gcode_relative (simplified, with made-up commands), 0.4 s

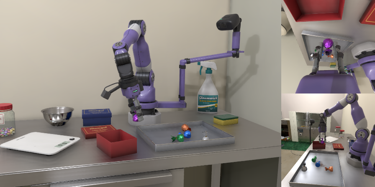R 285 -35 100, -13 23 -96, -87 -50 0, 28. Camera 1256 -41 337, -99 2 -16, 2 100 0

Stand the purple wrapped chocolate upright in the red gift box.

G91 G1 X44.4 Y-48.6 Z-17.6 A0.0 B0.0 C0.0 S25.8
